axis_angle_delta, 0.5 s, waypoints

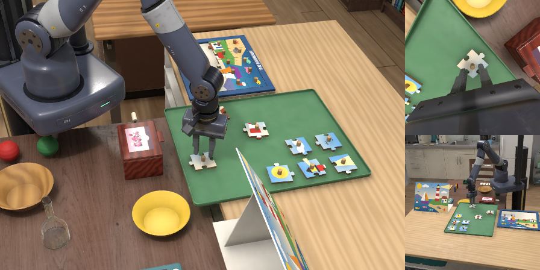R 447 218 49, 0 0 -100, -82 -58 0, 30. Base. Camera 1191 -486 1011, -55 51 -66, 66 75 3

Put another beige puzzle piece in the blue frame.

position: 0.0 0.1 -2.2
base: 0.0 0.0 0.0
